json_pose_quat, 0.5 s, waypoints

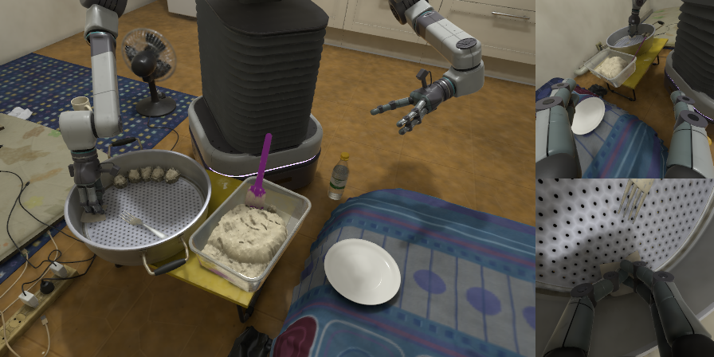R 333 -590 271, 32 -9 -94, 89 -33 33, 0, tips 0 -4 143, 12 1 146, -12 1 146. L 491 201 502, -6 -91 -41, -94 20 -29, 126, tips 0 75 145, 12 -74 147, -12 -74 147. Camera 1085 -425 994, -67 31 -68, 38 92 5
{"right": {"position": [0.333, -0.590, 0.271], "rotation": [0.128, 0.808, 0.566, 0.106], "gripper": 0.000, "thumb": [0.000, -0.004, 0.143], "index": [0.012, 0.001, 0.146], "middle": [-0.012, 0.001, 0.146]}, "left": {"position": [0.491, 0.201, 0.502], "rotation": [0.333, 0.467, -0.699, 0.428], "gripper": 0.126, "thumb": [0.000, 0.075, 0.145], "index": [0.012, -0.074, 0.147], "middle": [-0.012, -0.074, 0.147]}}

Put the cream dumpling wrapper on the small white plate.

{"right": {"position": [0.317, -0.591, 0.269], "rotation": [0.135, 0.841, 0.515, 0.098], "thumb": [0.000, 0.002, 0.141], "index": [0.012, -0.005, 0.143], "middle": [-0.012, -0.005, 0.143]}}
